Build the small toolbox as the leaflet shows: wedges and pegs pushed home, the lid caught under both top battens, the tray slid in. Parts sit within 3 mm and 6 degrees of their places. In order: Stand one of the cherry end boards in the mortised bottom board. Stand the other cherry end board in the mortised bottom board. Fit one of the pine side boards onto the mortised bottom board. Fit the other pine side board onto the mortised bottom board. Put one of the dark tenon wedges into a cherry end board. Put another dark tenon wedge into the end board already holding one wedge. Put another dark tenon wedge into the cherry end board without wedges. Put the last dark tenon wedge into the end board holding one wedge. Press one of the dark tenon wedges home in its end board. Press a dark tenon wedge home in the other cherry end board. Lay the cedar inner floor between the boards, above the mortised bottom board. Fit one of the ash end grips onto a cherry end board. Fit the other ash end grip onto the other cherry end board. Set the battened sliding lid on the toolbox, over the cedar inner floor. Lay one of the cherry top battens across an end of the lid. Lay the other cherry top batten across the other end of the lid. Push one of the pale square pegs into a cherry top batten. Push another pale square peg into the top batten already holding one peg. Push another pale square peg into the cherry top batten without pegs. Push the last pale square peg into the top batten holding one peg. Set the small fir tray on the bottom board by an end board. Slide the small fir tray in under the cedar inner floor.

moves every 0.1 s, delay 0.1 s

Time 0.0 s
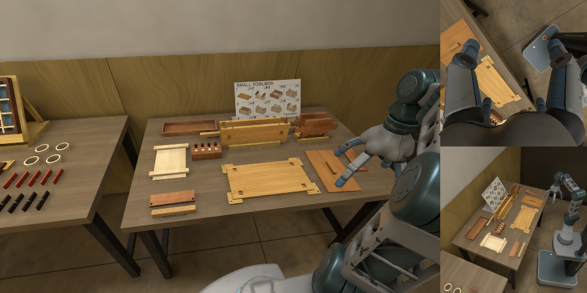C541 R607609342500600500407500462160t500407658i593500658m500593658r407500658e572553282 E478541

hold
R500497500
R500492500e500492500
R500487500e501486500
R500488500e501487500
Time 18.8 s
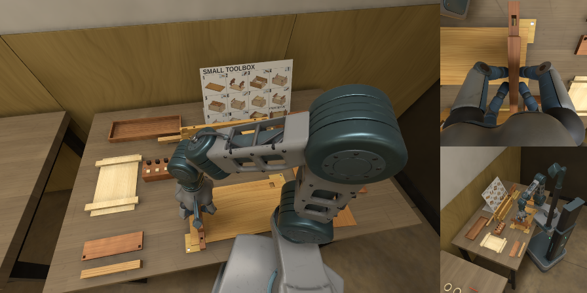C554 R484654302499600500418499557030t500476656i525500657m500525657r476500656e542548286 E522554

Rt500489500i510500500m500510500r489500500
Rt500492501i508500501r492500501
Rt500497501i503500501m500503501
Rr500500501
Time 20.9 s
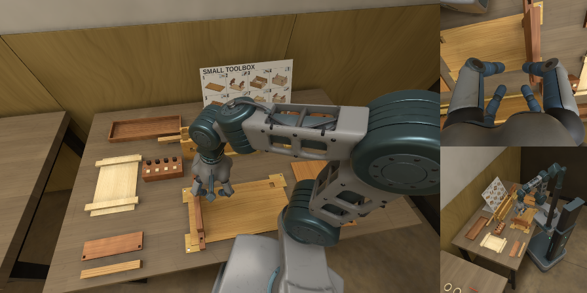C554 R503640319498600499436499577054t500463657i537500658m500537658r464500658e558547282 E522554

R540499536500516499500
R539500536500516499500
R539500535500516499500
R540499535501516500500
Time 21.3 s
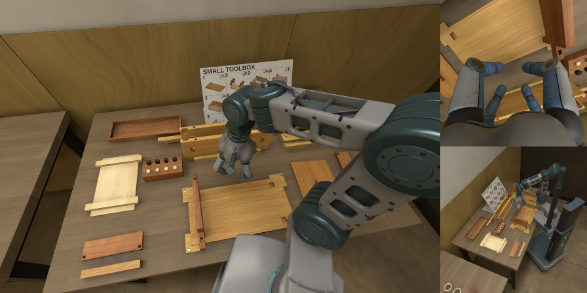C554 R518640332499600499453500588054t500463657i537500658m500537658r464500658e562547282 E522554

R540499535501516500500
R539499536501516499500
R539499536500516499500
R539499535500516500500
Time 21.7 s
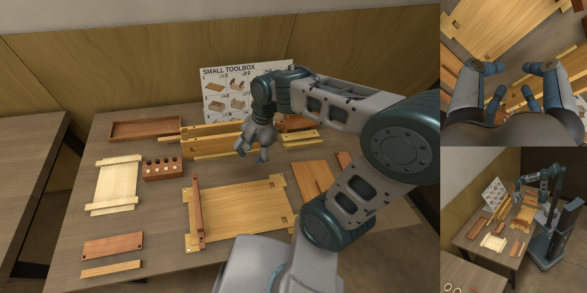C554 R537639349499600499479501598054t500463657i537500658m500537658r464500658e564548287 E522554

R540499535501516500500
R540499535501516499500
R539499535500516499500
R539500535500516499500
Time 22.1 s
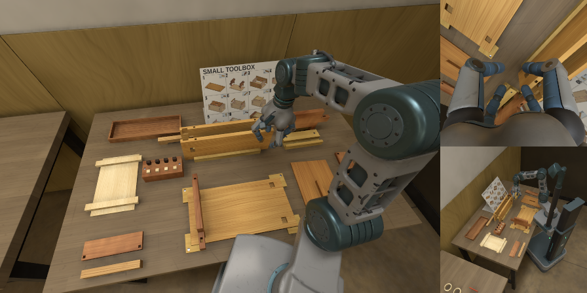C554 R552639363499600499500501600054t500463657i537500658m500537658r464500658e566550297 E522554

R539500535501516499500
R539499535501516500500
R539499536501516500500
R540499536501516499500
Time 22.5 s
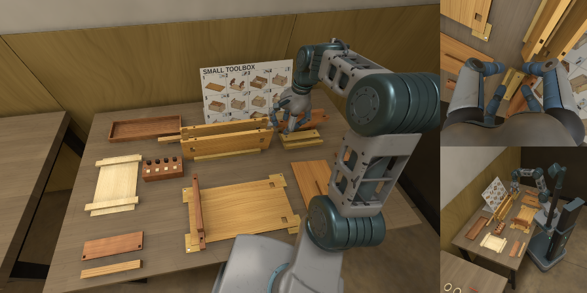C554 R569639378499600499524501597054t500463657i537500658m500537658r464500658e570555309 E522554

R539499535501516499500
R538499535501516499500
R538500535501516500500
R537502533500515500500
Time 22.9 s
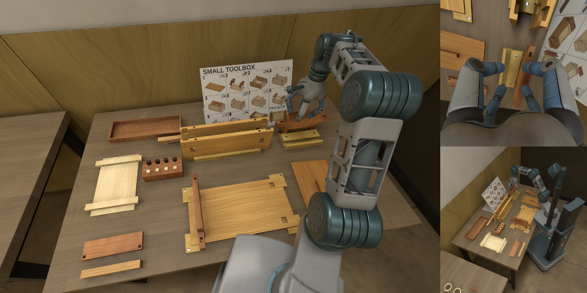C554 R586638393499600500546501589054t500463657i537500658m500537658r464500658e576564323 E522554

R533505529500513499500
R520510520501508499500
R509513510501504499500
R502509503
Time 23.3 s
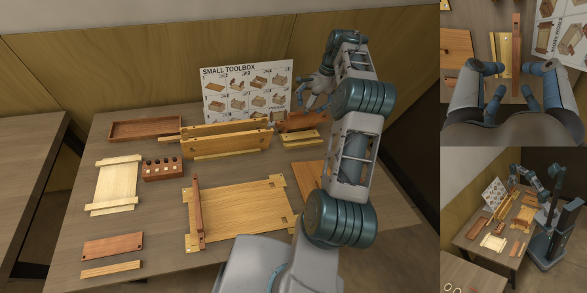C554 R596642402500600499558501581054t500463657i537500658m500537658r464500658e580575332 E522554

R500503501501500500500
hold
hold
R500507501
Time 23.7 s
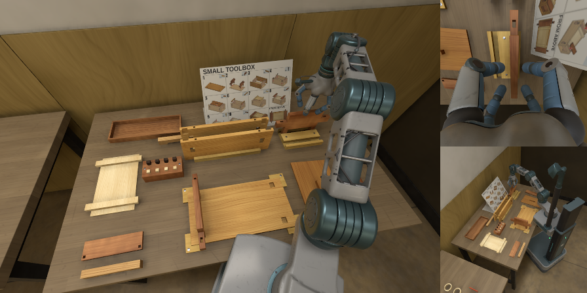C554 R596643402500600500558500581054t500463657i537500658m500537658r464500658e580575332 E522554

R500515501
R500518501
R500517500t500505500i494500500m500493500r506500500
R500516500t500511500i488500500m500487500r512500500
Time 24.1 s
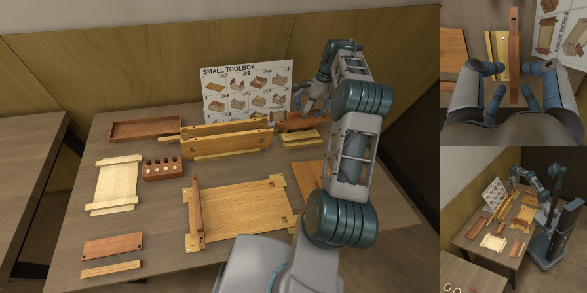C554 R596650402499600500558501581052t500464657i536500658m500536658r464500658e580576333 E522554

R500514500t500511500i488500500m500487500r512500500
R500508499t500511501i487500500m500488500r513500500
Rt500505501i494500500m500494500r506500500
Rt500500499i499500499m500498499r502500499
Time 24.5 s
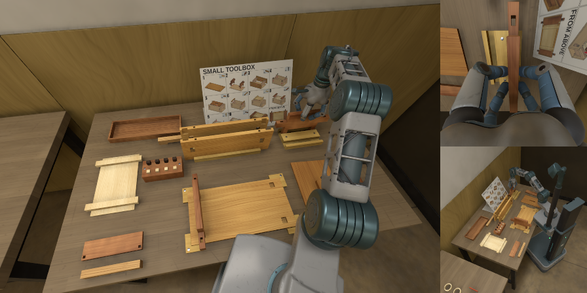C554 R596654402500600500558500581029t500476659i524500659m500524659r476500659e580576333 E522554

Rt500509495i485500492m500483492r516500492
Rt500518490i472500484m500471483r528500483
Rt500524487i465500477m500463476r536500476
R500497500t500524486i463500475m500462473r538500474
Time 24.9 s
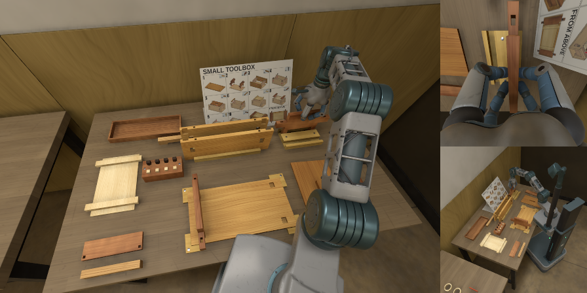C554 R596654402500600500558500581024t500478656i521500657m500521657r478500657e580576333 E522554

R501487500
R501477497500499500500
R499476485500494500500
R497481472500488500500
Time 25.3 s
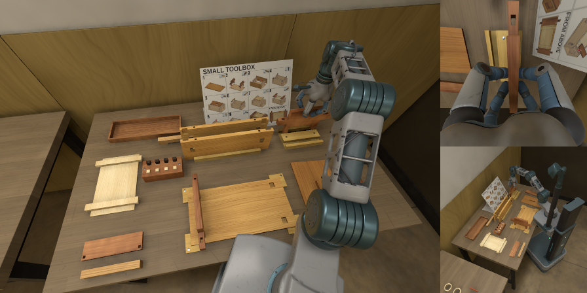C554 R596647400500600500555500583024t500478656i521500656m500521657r478500657e580572330 E522554

R496488462500484500500e504469466
R495495458500481500500
R495499457499481500500
R494500458499481500500
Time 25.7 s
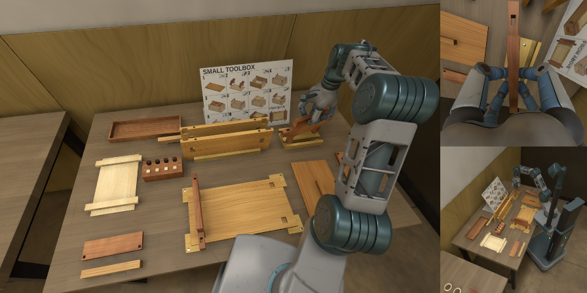C554 R593644380500600500528500596023t500478656i521500656m500521657r478500657e581560314 E522554

R493500458499481500500
R492500458499481501500
R490499459499481501500
R488499461499481500500
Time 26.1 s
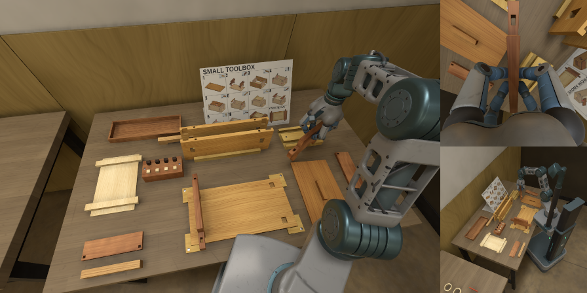C554 R590645363500600500499500600023t500478656i521500656m500521657r478500657e581552298 E522554

R486499461499481500500
R485500462499481500500
R483500463499481500500
R480500464499481500500
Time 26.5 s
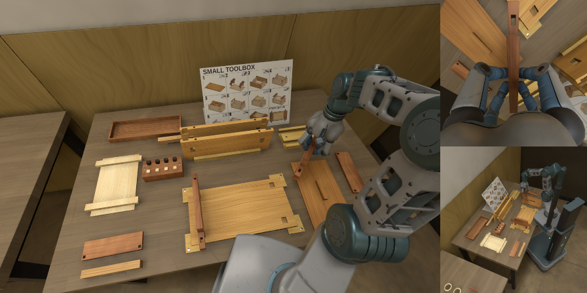C554 R583645346501600500471500596023t500478656i521500656m500521657r478500657e580548283 E522554

R478499465499481500500
R476499466499481500500
R474500467499481501500
R472500468499481501500
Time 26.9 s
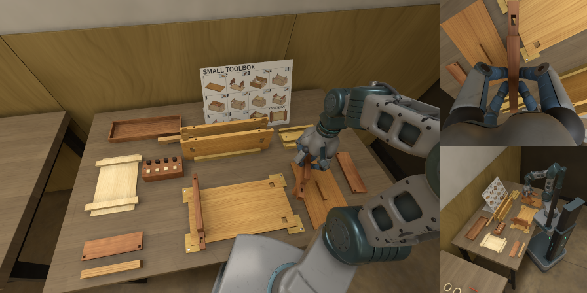C554 R574645333501600500448500585023t500478656i521500656m500521657r478500657e580547269 E522554

R471499468499480500500e509502475
R472500469499481500500e514502479
R473501470499482500500e516502484
R475503473499484501500e515501490
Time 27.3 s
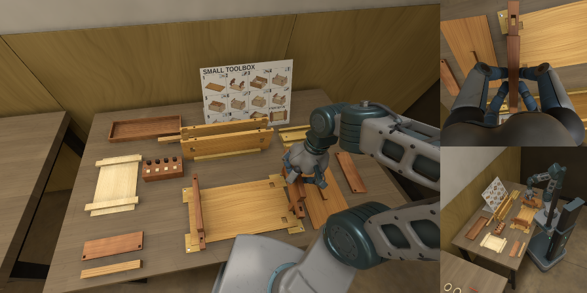C554 R562645320501600500426501567023t500478656i521500656m500521657r478500657e585548260 E522554

R483509481499489501500e509499500
R492514491500495501500e502497507
R497511497e499498506
hold
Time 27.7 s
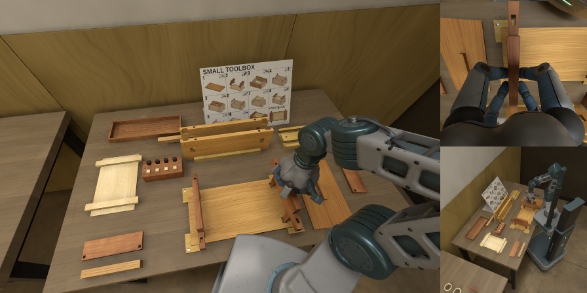C554 R557650314501600500419501559023t500478656i521500656m500521657r478500657e587548261 E522554

R500499500500500500500m499462473r538500474
hold
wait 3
R500500500
R500501500499499501500
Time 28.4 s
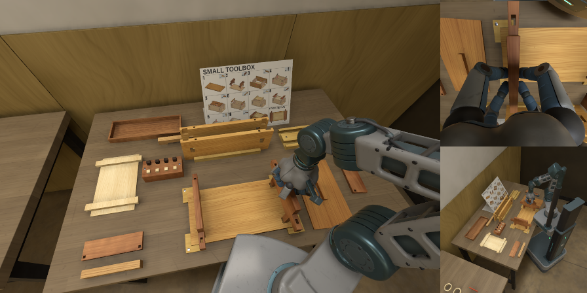C554 R557650315501600500419501559023t500478656i521500656m500521657r479500657e587548261 E522554

R500503500
R500504501
R500505500
R500505500
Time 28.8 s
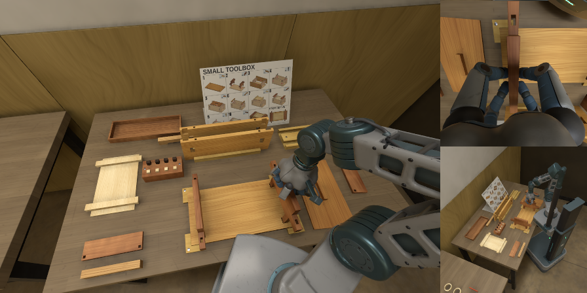C554 R557652315500600499419500558023t500478656i521500656m500521657r479500657e586547262 E522554

R500505500
R500504500
R500505500
R500505499
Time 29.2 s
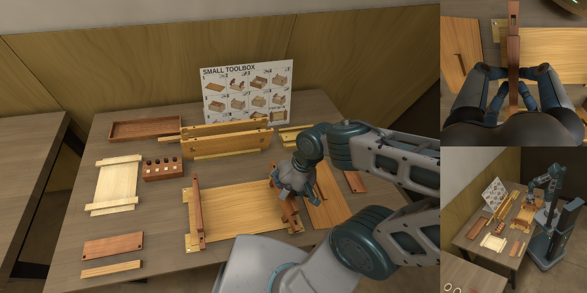C554 R557654315500600499419500558023t500478656i521500656m500521657r479500657e585547264 E522554

R500504500
R500499500
hold
hold
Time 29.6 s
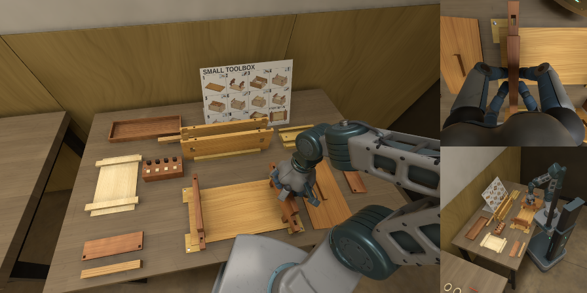C554 R557655315500600499418500558023t500478656i521500656m500521657r479500657e585547264 E522554

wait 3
Rt500516492i474501485m499471483r528501483
Rt500505498i492500496m500491496r509500496
Rt500499500i501500500m500501500r499500500
Rt500497500i503500500m500503500r497500500
Rt500495500i506500500m500506500r494500500
Rt500490501i510500500m500511500r490500500
Rt500488501i511500500m500512499r489500500
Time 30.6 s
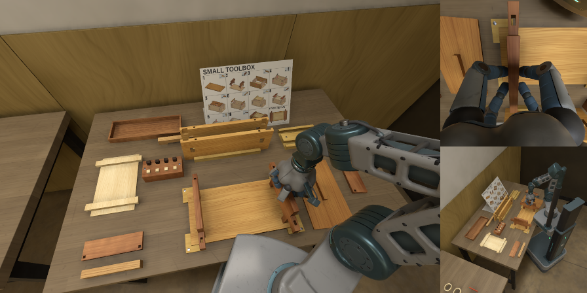C554 R557654315500600499419500558041t500469657i530500657m500530658r470500657e585547264 E522554

Rt500494501i507500501m500507500r494500500
Rt500499500i502500500m500502500r498500500
Rt500502500
Ri499500500m500499500
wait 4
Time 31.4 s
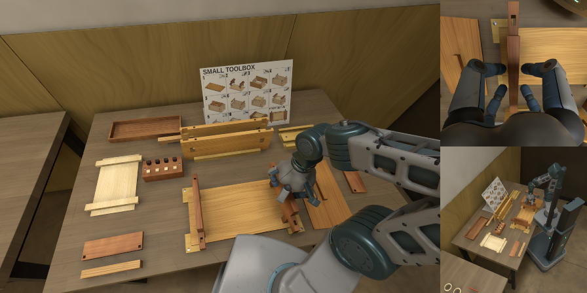C554 R557654315500600499419500558049t500467657i533500657m500534657r466500657e585547264 E522554

hold
R500501500
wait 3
R501489500
R501478500t500498500i502500500m500501500r499500500
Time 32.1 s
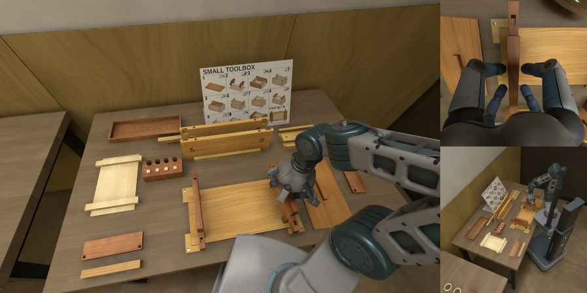C554 R557653315500600499419500558048t500467657i533500657m500534657r466500657e586547262 E522554

R502470500e511500485
R505468500500502500500e511499485
R519469501500507500500r499500500
R532471503500511500500
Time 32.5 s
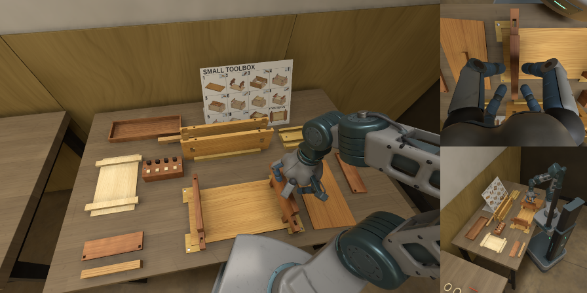C554 R559642315500600500420500560051t500465657i535500657m500535657r465500657e590548255 E522554

R539473504500514500500
R539478504500514500500
R529493503500511499500
R518506502500507499500
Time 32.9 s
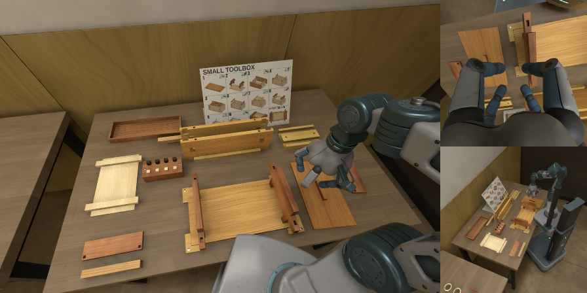C554 R575631317499600500433499574051t500465657i535500657m500535657r465500657e591548248 E522554

R508508501
hold
hold
hold
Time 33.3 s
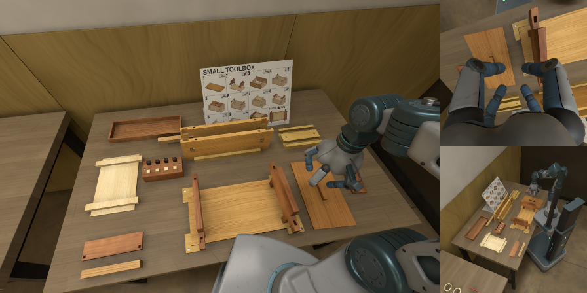C554 R578634317500600500436500577051t500465657i535500657m500535657r465500657e591548249 E522554

R500500500 B498500500
B490500500
B480500500
B470500500
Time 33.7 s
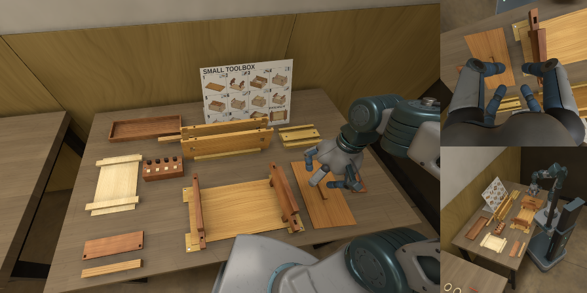C554 R578634316500600500436500577051t500465657i535500657m500535657r465500657e590548247 E522554

B460500500
B452500500
B446500500
B441500500
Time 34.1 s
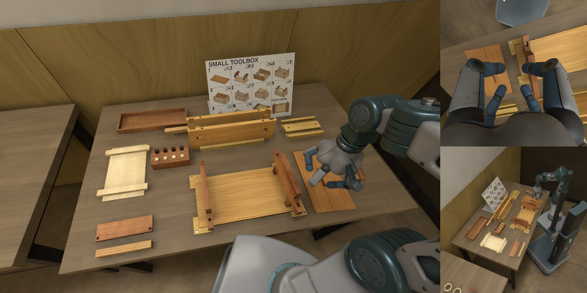C554 R578634317500600500436500577051t500465657i535500657m500535657r465500657e589548246 E522554

B437500500
B435500500
B434500500
B436500500
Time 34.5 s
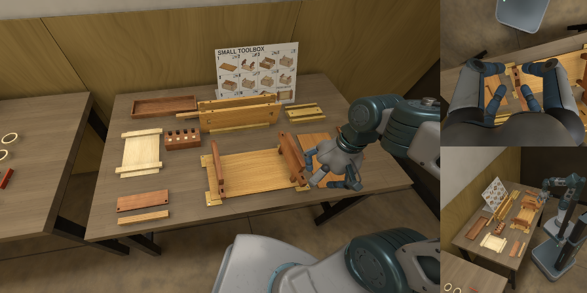C554 R578634317500600500436500577051t500465657i535500657m500535657r465500657e589548245 E522554

B440500499
B445500499
B451500500
B458500500
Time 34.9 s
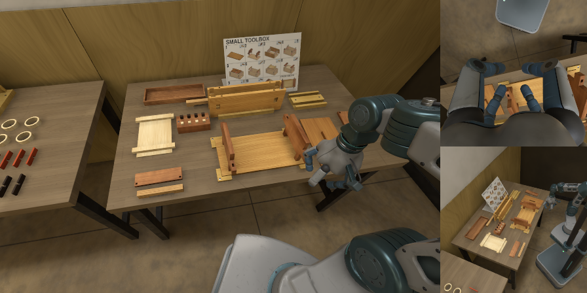C554 R578634317500600500436500577051t500465657i535500657m500535657r465500657e590548246 E522554

B467500500
B477500500
B488500500
B499500502
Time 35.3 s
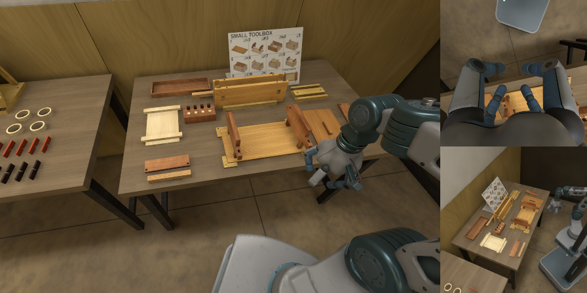C554 R578633317500600500436500577051t500465657i535500657m500535657r465500657e591548249 E522554

B509500511
B518500526
B528501540
B536502552
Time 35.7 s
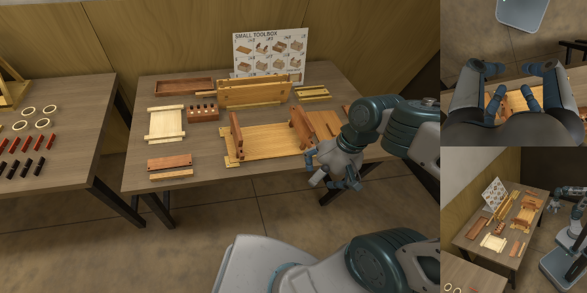C554 R578634317500600500436500577051t500465657i535500657m500535657r465500657e591548252 E522554

R500501502 B543502560
R499500501 B548503565
B550503570
B551503571
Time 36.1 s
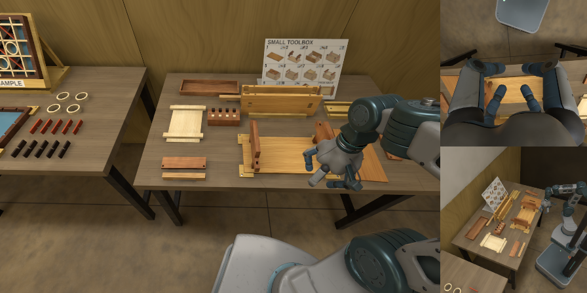C554 R578634317500600500436500577051t500465657i535500657m500535657r465500657e591548253 E522554

B550503568
B547503565
B541503558
B535502547
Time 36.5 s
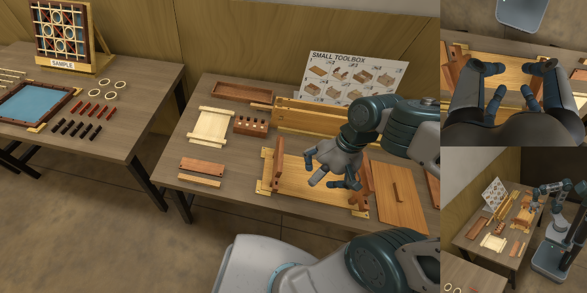C554 R578634317500600500436500577051t500465657i535500657m500535657r465500657e591548251 E522554

B527501534
B517501522
B507501510
R500499498
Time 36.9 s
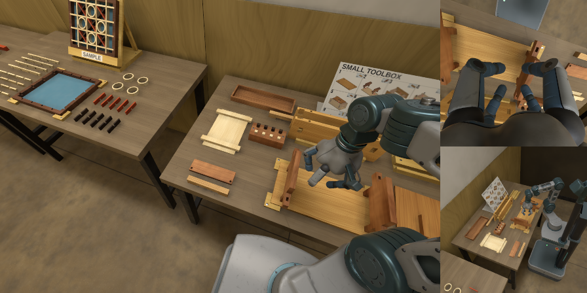C554 R578634317500600500436500577051t500465657i535500657m500535657r465500657e590548248 E522554

hold
hold
hold
hold
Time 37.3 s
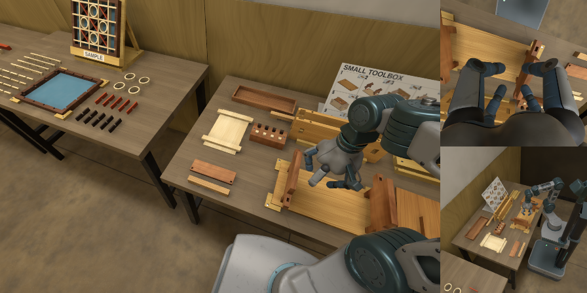C554 R578634317500600500436500577051t500465657i535500657m500535657r465500657e591548249 E522554

R505492505500501500500 B500500500
R511486513500502500500
R520492524500503500500
R528502534500504500500
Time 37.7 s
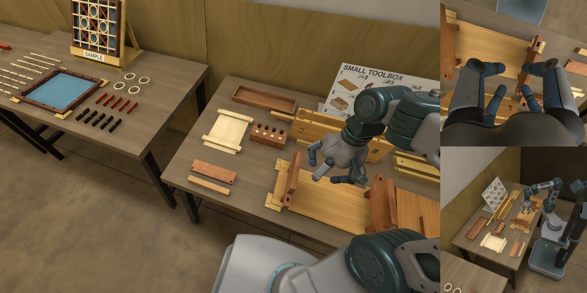C554 R583630322500600500438500579051t500465657i535500657m500535657r465500657e589547253 E522554

R531507539500505500500
R532508540500506500500
R532508539501506499500
R532508539501505499500
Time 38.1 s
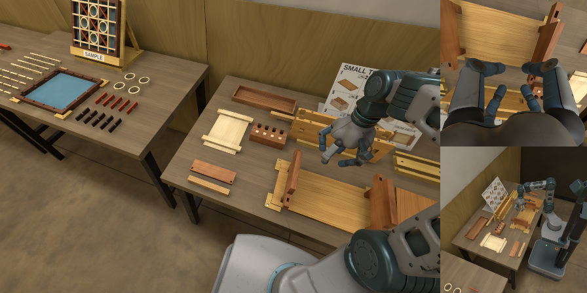C554 R598633341499600499446500584051t500465657i535500657m500535657r465500657e590548270 E522554

R531508540501505499500
R532509540501505499500
R532509540501505499500
R531508540501506500500
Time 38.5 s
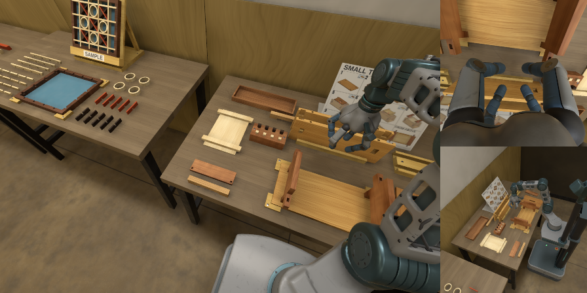C554 R610637356499600499451500587051t500465657i535500657m500535657r465500657e594553288 E522554

R531508540501506500500
R531508539501505499500
R529510537501505499500
R524512532501504499500
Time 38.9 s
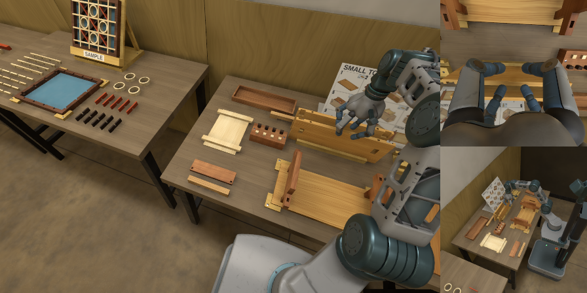C554 R625641373499600499459500591051t500465657i535500657m500535657r465500657e600563305 E522554

R515515521501503499500
R507515510
R502509503
R499503501
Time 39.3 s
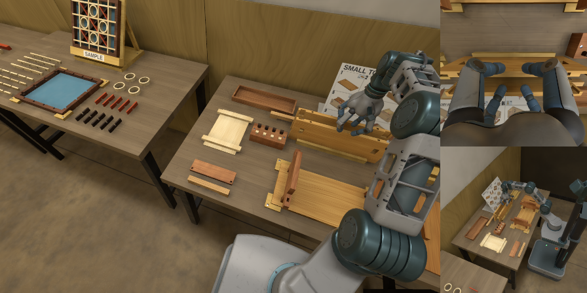C554 R628646377500600500461500592051t500465657i535500657m500535657r465500657e602568312 E522554

hold
hold
R500507500
R500515500
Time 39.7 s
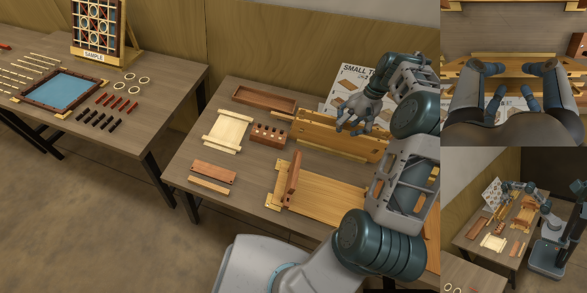C554 R628647378500600500461500592051t500465657i535500657m500535657r465500657e602568312 E522554

R500518500
R500517500t500505500i494500500m500494500r506500500
R500516499t500511500i488500500m500488500r512500500e504506500
R500514499t500511500m500488500
